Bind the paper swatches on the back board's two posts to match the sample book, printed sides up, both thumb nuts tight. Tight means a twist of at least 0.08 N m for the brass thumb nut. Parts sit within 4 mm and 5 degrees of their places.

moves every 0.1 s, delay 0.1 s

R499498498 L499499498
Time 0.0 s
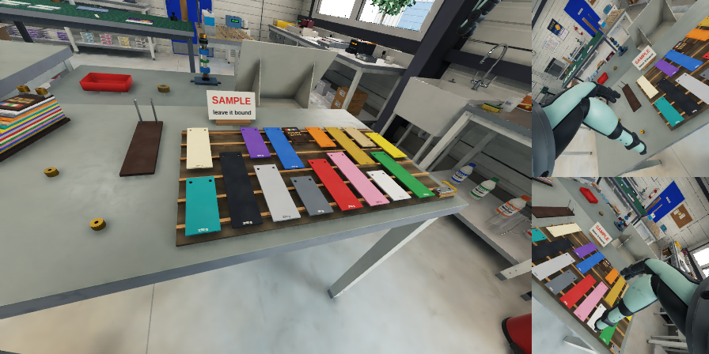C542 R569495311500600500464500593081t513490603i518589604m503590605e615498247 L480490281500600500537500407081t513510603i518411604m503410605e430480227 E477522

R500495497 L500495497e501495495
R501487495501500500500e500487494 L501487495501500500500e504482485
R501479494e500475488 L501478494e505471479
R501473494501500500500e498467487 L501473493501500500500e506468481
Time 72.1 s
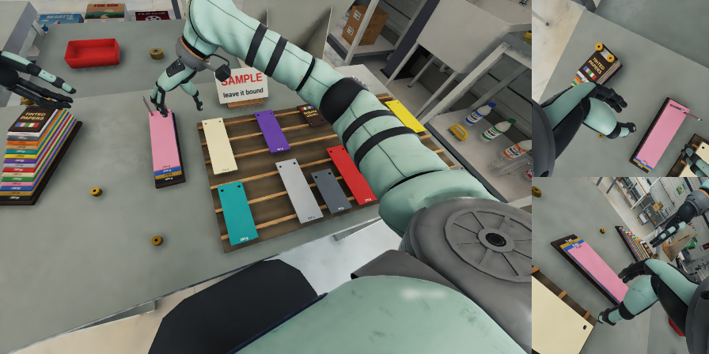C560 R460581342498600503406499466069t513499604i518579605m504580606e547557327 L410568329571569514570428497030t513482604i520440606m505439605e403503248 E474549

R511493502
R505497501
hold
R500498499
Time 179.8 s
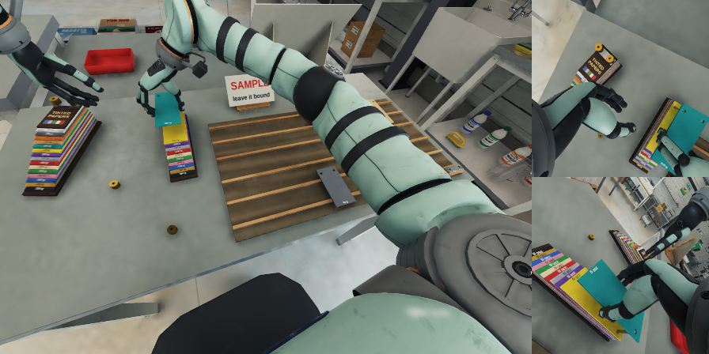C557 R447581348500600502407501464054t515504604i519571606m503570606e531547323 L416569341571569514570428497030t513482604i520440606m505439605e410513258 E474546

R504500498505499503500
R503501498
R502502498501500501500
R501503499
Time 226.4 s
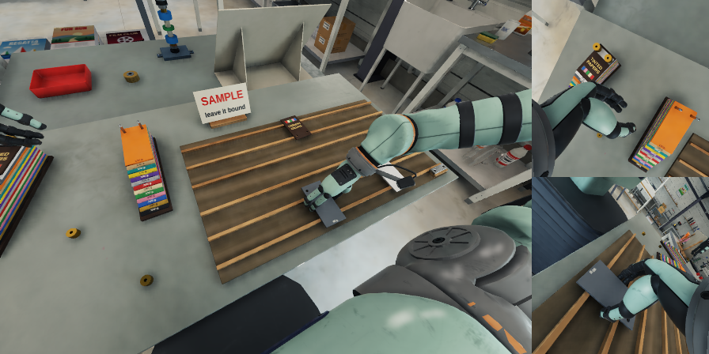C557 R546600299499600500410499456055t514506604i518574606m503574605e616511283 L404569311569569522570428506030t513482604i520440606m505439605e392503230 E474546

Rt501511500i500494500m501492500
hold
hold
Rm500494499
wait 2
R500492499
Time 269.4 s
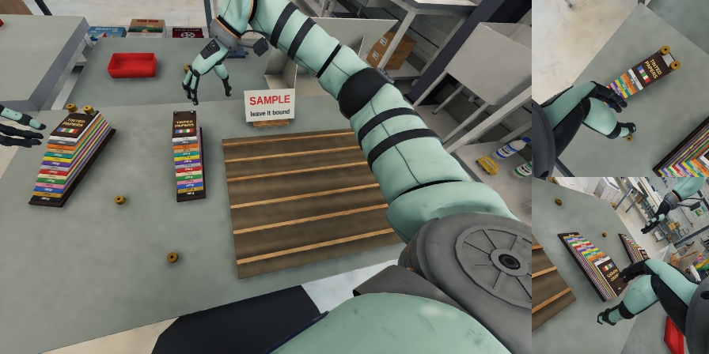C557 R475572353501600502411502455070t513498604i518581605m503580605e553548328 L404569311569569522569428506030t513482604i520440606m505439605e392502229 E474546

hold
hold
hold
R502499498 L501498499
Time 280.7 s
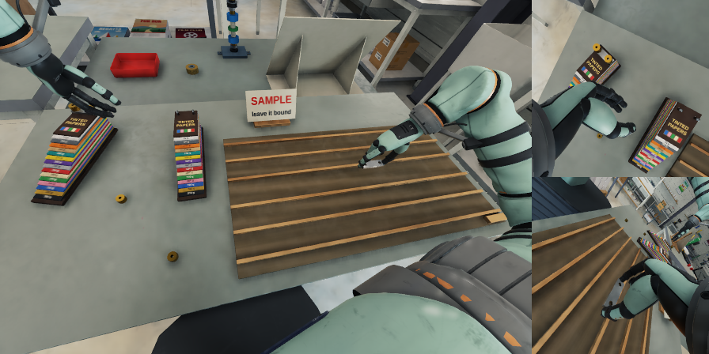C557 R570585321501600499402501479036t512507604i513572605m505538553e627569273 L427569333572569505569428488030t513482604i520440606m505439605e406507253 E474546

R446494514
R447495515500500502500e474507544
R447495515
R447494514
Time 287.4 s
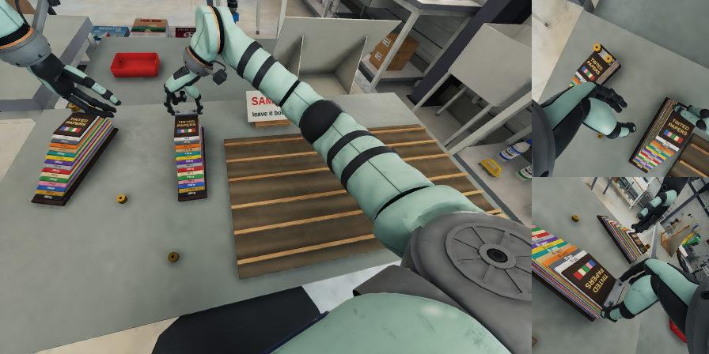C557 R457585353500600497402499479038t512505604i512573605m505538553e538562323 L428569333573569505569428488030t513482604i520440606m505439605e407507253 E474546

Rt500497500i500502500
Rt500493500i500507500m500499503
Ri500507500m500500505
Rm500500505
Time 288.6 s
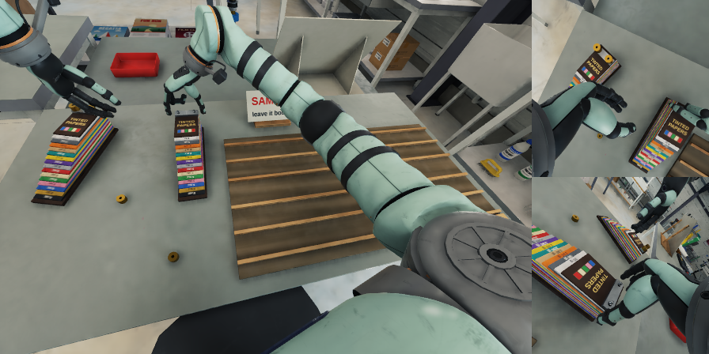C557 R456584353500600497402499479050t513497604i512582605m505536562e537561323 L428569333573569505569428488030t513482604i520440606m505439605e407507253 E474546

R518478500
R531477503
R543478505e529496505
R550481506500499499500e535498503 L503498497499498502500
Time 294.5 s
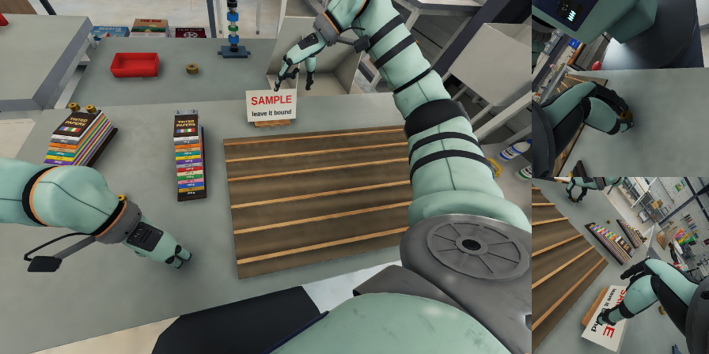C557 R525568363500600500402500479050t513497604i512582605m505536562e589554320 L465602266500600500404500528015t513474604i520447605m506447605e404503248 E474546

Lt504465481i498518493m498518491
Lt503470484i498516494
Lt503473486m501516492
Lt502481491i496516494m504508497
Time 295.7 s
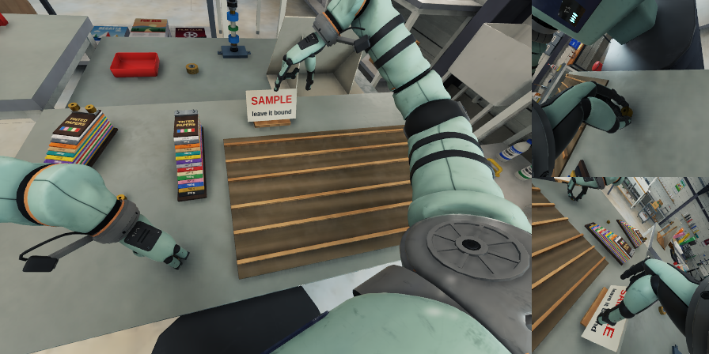C557 R525568363500600500402500479050t513497604i512582605m505536562e589554319 L465599266500600500404500528007t511469604i522443606m504455602e404501246 E474546

L500469498t501503501i498508499m501493503
L500464498i497509499m501492504
L500462499i497511498m501490504
L500463499i497513497m502490504
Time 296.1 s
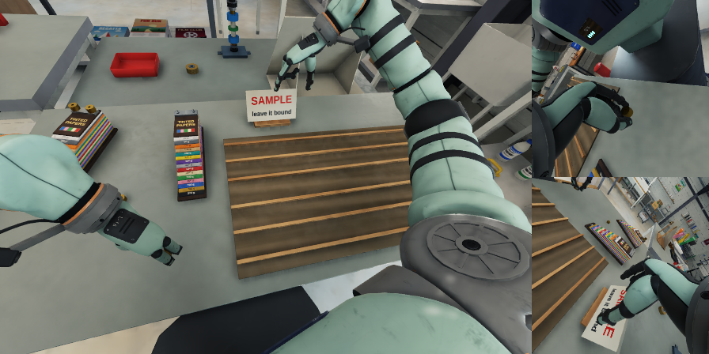C557 R525568363500600500402500479050t513497604i512582605m505536562e589554320 L465586266500600500404500527010t512471604i522442607m505455603e404495239 E474546

L499467499i496514496m502489504
L499475499i499505498m501496501
L500483500i501497501m499503499
L500491499i501495502
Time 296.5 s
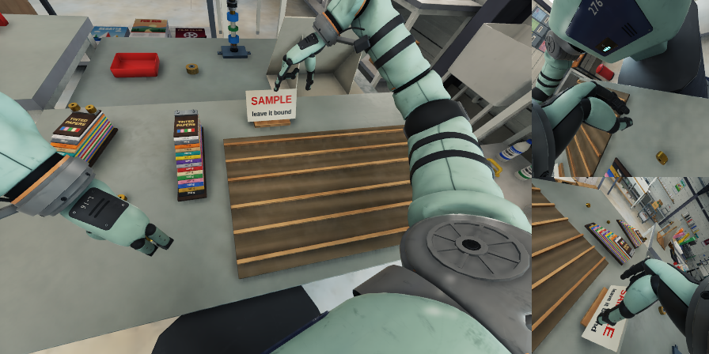C557 R525568363500600500402500479050t513497604i512582605m505536562e589554320 L465573266500600500404500528010t512472605i519453604m506446606e404488230 E474546

Li501496501
hold
hold
L500498499 B500500498
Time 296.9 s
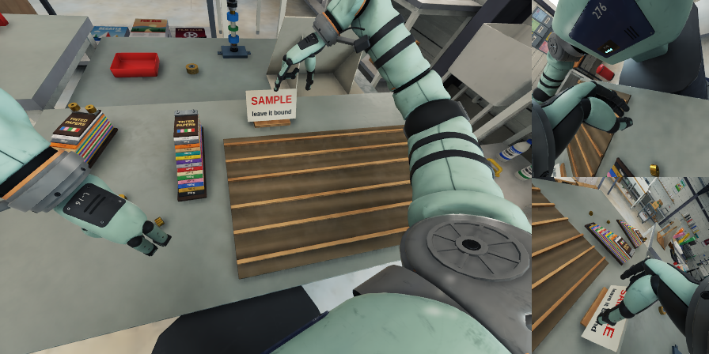C557 R525568363500600500402500479050t513497604i512582605m505536562e589554320 L465573266500600500404500528010t512472605i520450605m505449606e404488230 E474546

B500498490
B499496477
L501499499 B499494465
B499493454
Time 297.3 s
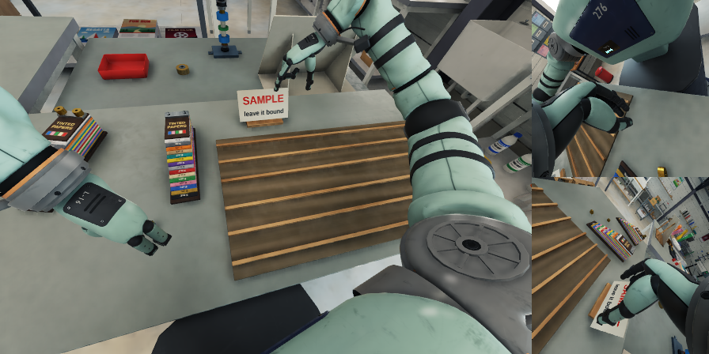C557 R525567363500600500402501479050t513497604i512582605m505536562e590554320 L466572266500600500404500528010t512472605i520449605m505449606e405488230 E474546

B498491444
B497490436
B497489431
B497488427
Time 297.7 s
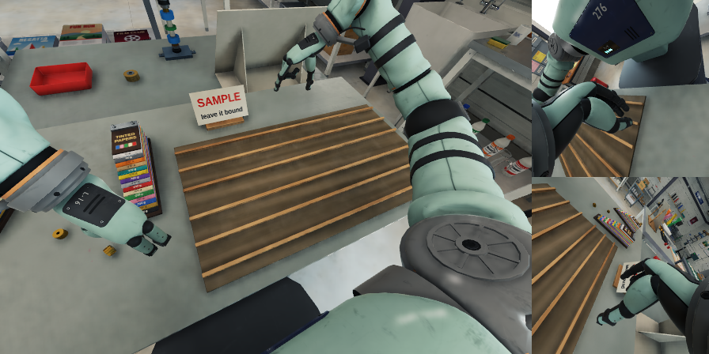C557 R525567363500600500402500479050t513497604i512582605m505536562e589554319 L465572266500600500404500528010t512472605i520449605m505449606e404488229 E474546

B497488425
R500499499 B497489426
B498489430
B498490436
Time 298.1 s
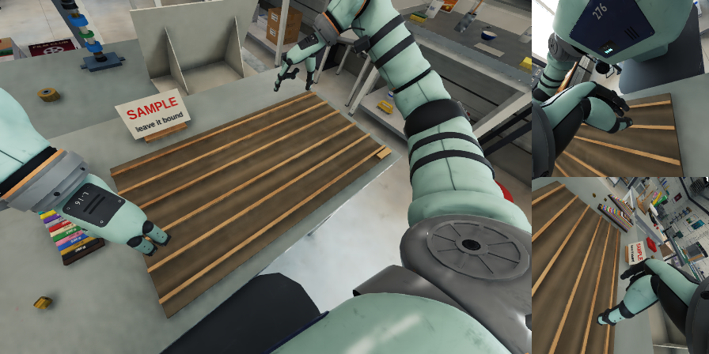C557 R525568363500600500402500479050t513497604i512582605m505536562e589554319 L465572266500600500404500528010t512472605i520449605m505449606e404488229 E474546

B498491444
B498492453
B499494463
B499496475
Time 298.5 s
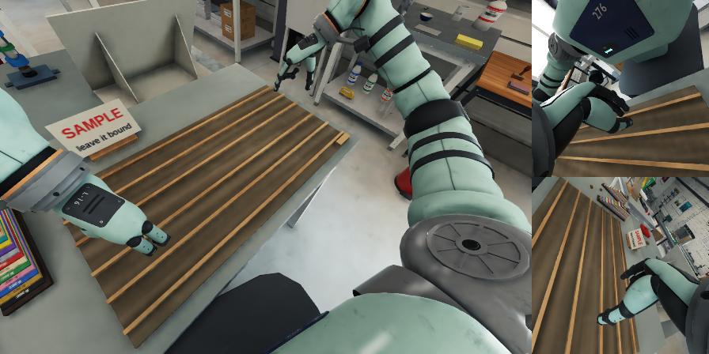C557 R525568363500600500402500479050t513497604i512582605m505536562e586554320 L465572266500600500404500528010t512472605i520449605m505449606e403488228 E474546

B500498488
hold
hold
hold
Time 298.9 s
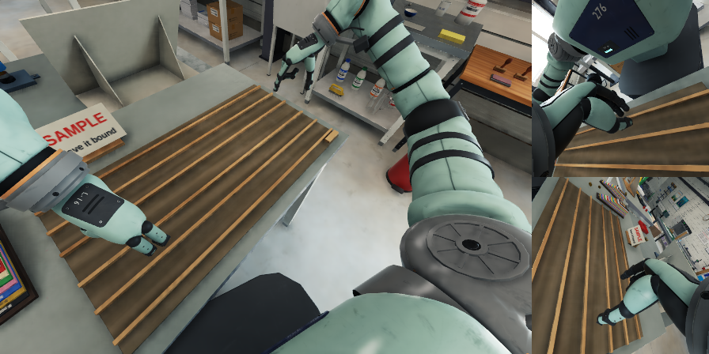C557 R525568363500600500402500479050t513497604i512582605m505536562e589554320 L465572266500600500404500528010t512472605i520449605m505449606e404488229 E474546

hold
hold
E512501
E538503
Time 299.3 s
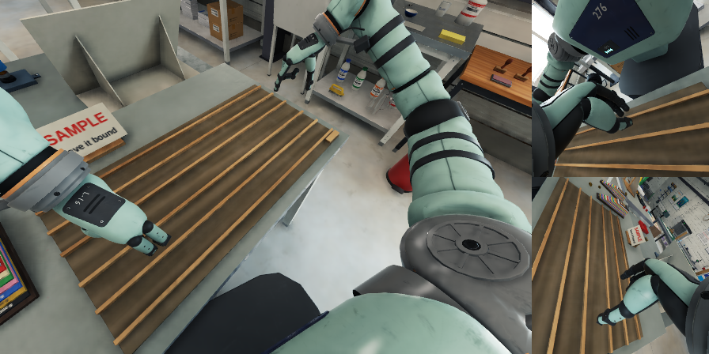C557 R526568363500600500402500480050t513497604i512582605m505536562e590554319 L466572266500600500404500529010t512472605i520449605m505449606e404488231 E475546

E571506
E597508
E606509
E594508
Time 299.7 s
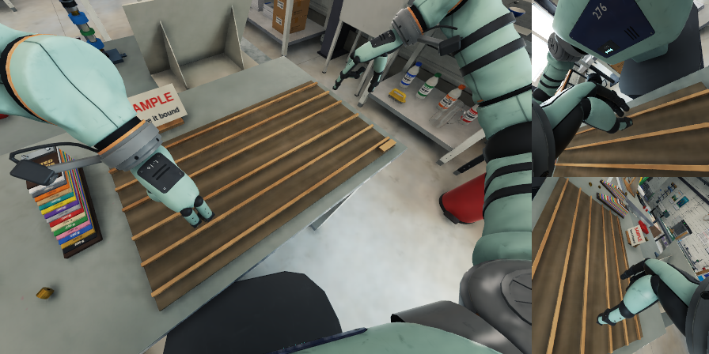C560 R565567351500600500400500510050t513497604i512582605m505536562e613553290 L479572276500600500417500555010t512472605i520449605m505449606e409487260 E492547

E565505
hold
hold
hold
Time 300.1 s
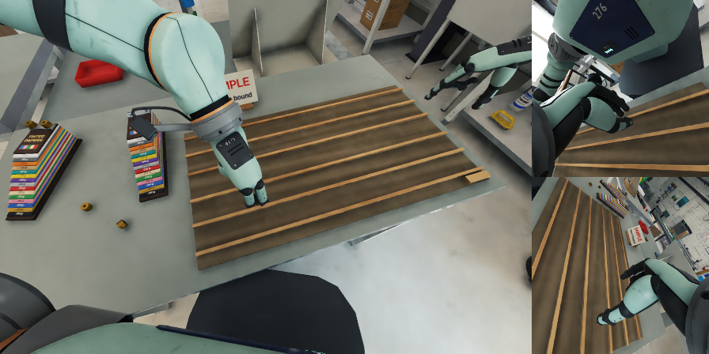C561 R596567329500600500407500536050t513497604i512582605m505536562e625553258 L493571281500600500435500576010t512472605i520449605m505449606e421487284 E508549

hold
hold
hold
L491499499500502500500t500501500i500499500e491506502
L481499498500505500500t500507500i500493500m500494499e481511501
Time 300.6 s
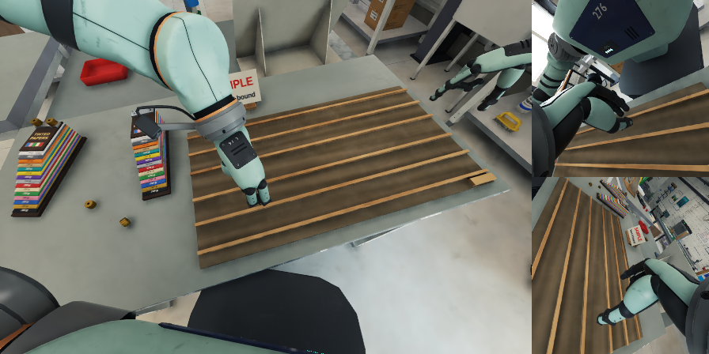C561 R596567329500600500407500537050t513497604i512582605m505536562e625553257 L491571281500600500436500577010t512472605i520449605m505449606e420488285 E509549

L468500498500508500500t500510500i500490500m500491499e470516498
L458500499500510500500m500492500e463518493
L451500498500512500500e458520487
L448500497500514500500e458523483
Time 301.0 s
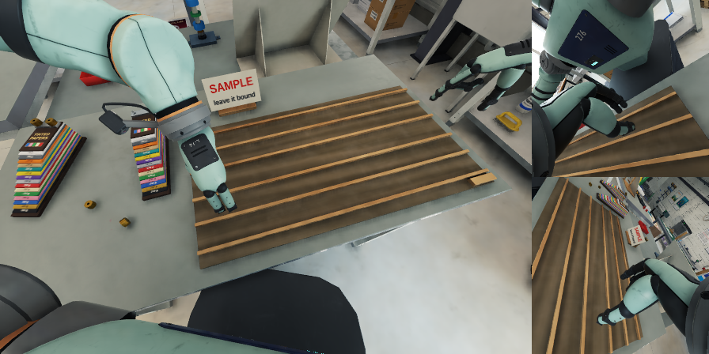C561 R596567329500600500407500537050t513497604i512582605m505536562e625553257 L475572281501600500448500586029t512481605i520440605m505440605e403496281 E509549

L448501497500514501500e460526481
L448501498500514502500e465525479
L447501498500514502500e468525476
L447501498500514502500
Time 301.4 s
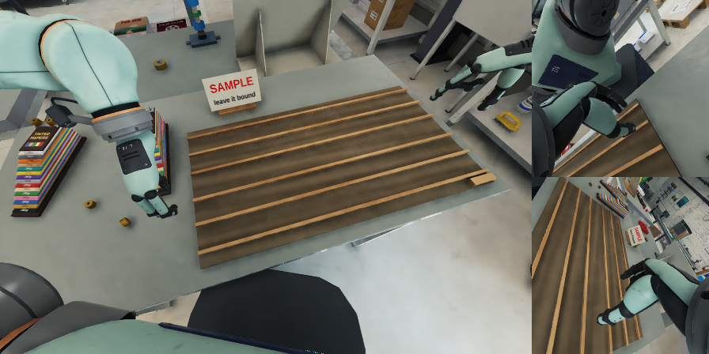C561 R596567329500600500407500537050t513497604i512582605m505536562e626553257 L451573280501600500467500595030t512482605i520439605m505440605e385508269 E509549

L448501498500514502500
L449503498500514502500
L453513498500510502500
L459524498499506501500
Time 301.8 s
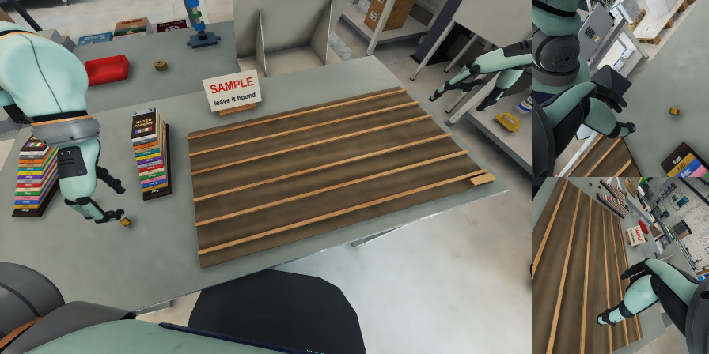C561 R597567329500600500407500537050t513497604i512582605m505536562e626553258 L429577279501600501485500599030t512482605i520439605m505440605e376519256 E509549

L471529499499504501500
L483531499
L492526499
L497518499501500501500
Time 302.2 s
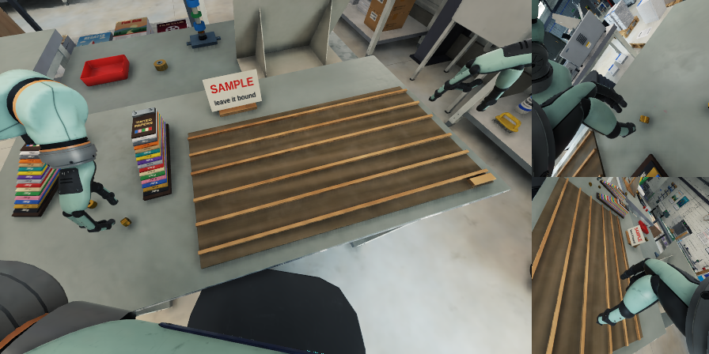C561 R597567329500600500407500537050t513497604i512582605m505536562e626553258 L421590279501600499489501599030t512482605i520439605m505440605e374521254 E509549

L499508498
hold
hold
hold
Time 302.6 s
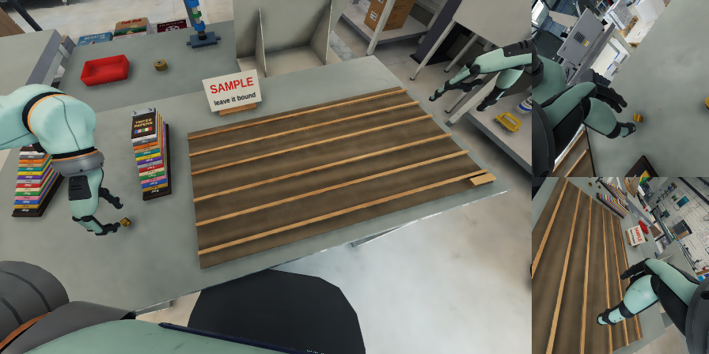C561 R597567329500600500407500537050t513497604i512582605m505536562e626553258 L420592279500600500488500599030t512482605i520439605m505440605e374522254 E509549

L500499500
hold
hold
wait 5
L501499499
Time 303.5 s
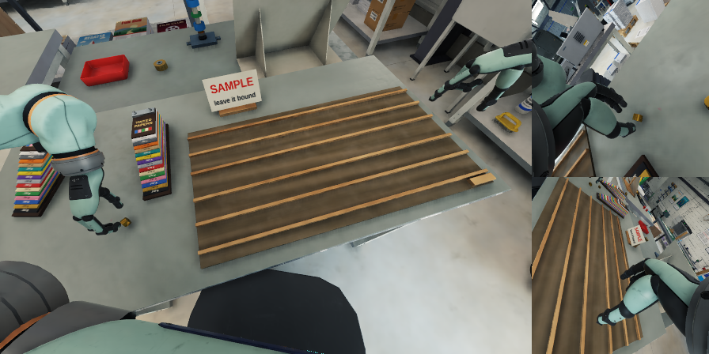C561 R597567329500600500407500537050t513497604i512582605m505536562e626553258 L420592279500600500488500599030t512482605i520439605m505440605e374521254 E509549

hold
L501498499
hold
hold
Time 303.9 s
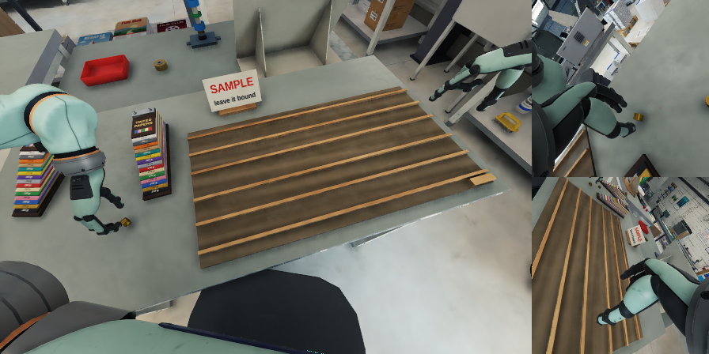C561 R597567329500600500407500537050t513497604i512582605m505536562e626553258 L421592279500600500489500599030t512482605i520439605m505440605e375521255 E509549

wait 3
L506504491
L511510485
L507513489
L502513496
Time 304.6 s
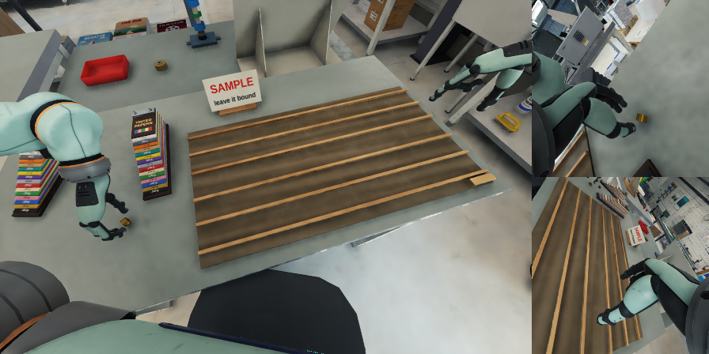C561 R597567329500600500407500537050t513497604i512582605m505536562e626553258 L424596276500600500489500599030t512482605i520439605m505440605e375521257 E509549

L500511499e502502509
L499508500e502502507
L499504499e501502504
hold
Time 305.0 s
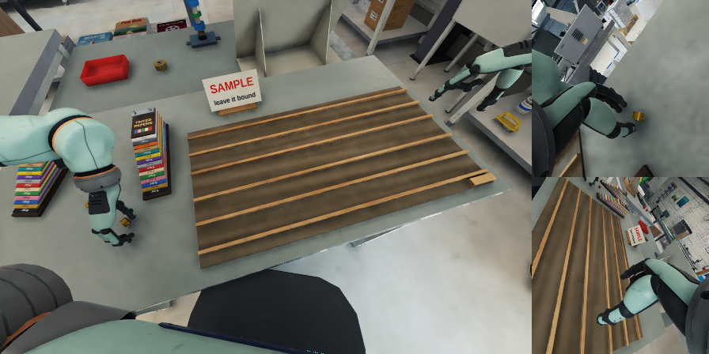C561 R597567329500600500407500537050t513497604i512582605m505536562e626553257 L424601275500600500489500599030t512482605i520439605m505440605e376522259 E509549

L498498497
L496496496
L495495495
L495494494
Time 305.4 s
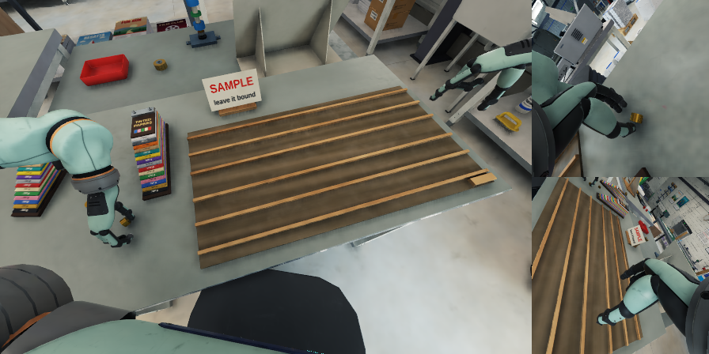C561 R597567329500600500407500537050t513497604i512582605m505536562e626553257 L423600274500600500488500599030t512482605i520439605m505440605e375522257 E509549

L496495494
L495496495
L495497495
L495498494
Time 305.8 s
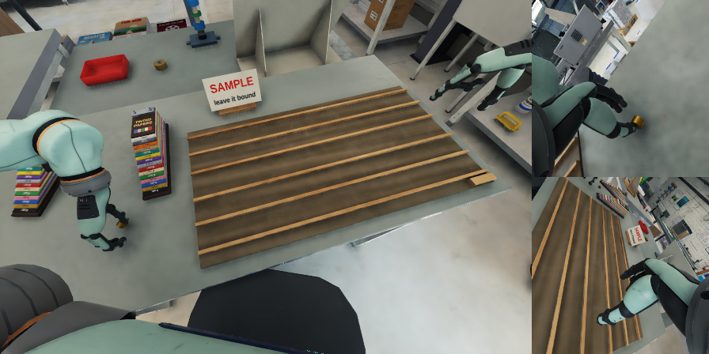C561 R597567329500600500407500537050t513497604i512582605m505536562e626553258 L421599273501600500489500599030t512482605i520439605m505440605e373523252 E509549

L495498495
L495498495
L497499496
L499498498
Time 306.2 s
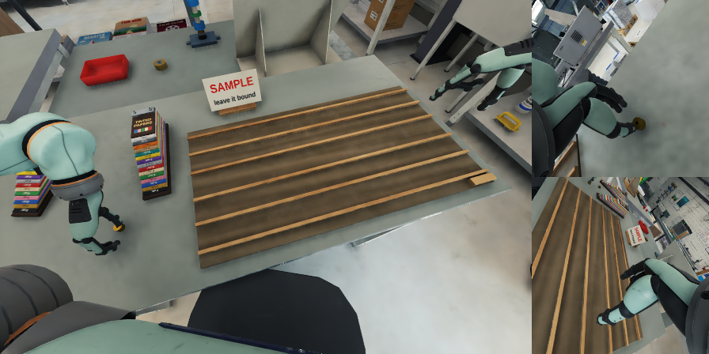C561 R597567329500600500407500537050t513497604i512582605m505536562e626553258 L419598271500600500488500599030t512482605i520439605m505440605e373524248 E509549

L500494499
L500489499
L500485499
L500485499
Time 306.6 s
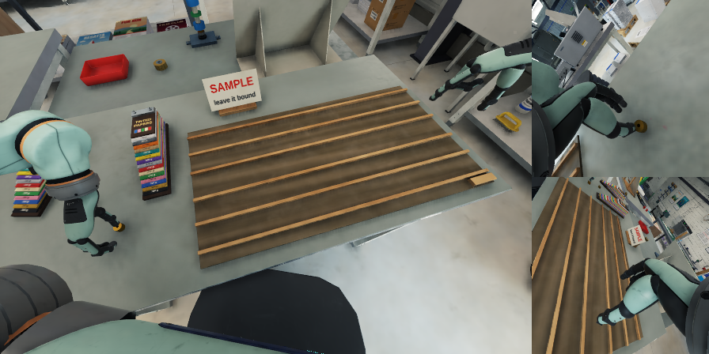C561 R597567329500600500407500537050t513497604i512582605m505536562e626553257 L419595270500600500489500599030t512482605i520439605m505440605e372524246 E509549

L499490499
hold
hold
hold
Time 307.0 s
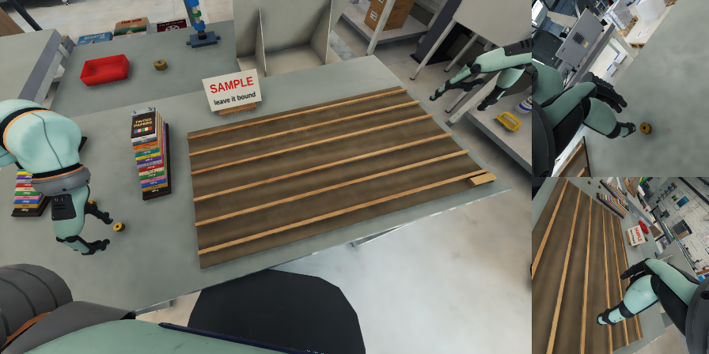C561 R597567329500600500407500537050t513497604i512582605m505536562e626553258 L418592270500600500489500599030t512482605i520439605m505440605e372524245 E509549

hold
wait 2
R491499500500499500500 L500490499t500498500m500501500
R481499501500498500500 L500481500500499500500t501491499i500503500m500504499
R469498503500497500500 L500473500500494500500t500498500i500502500m500502500
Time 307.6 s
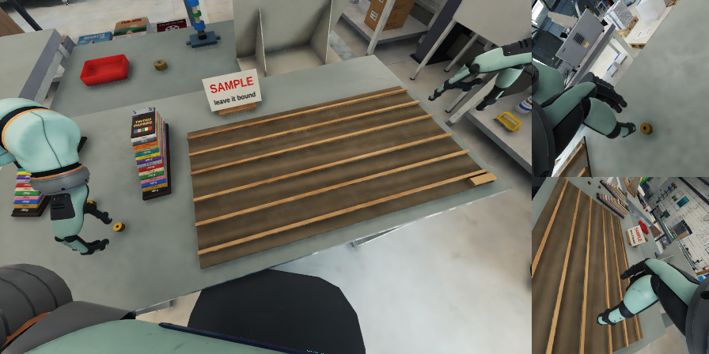C561 R594567329500600500407500536050t513497604i512582605m505536562e625553259 L418589270500600500488500599028t512481605i520439605m505440605e372524243 E509549

R458498505500496500500 L499468500500487500500t501494499i500503500m500503499
R451498506500495500500 L498473501500474500500t500503500i500501500m500499500
R448498506501495501500 L498482502500461500500m500499500
R448498506501494501500 L498487502499455500500
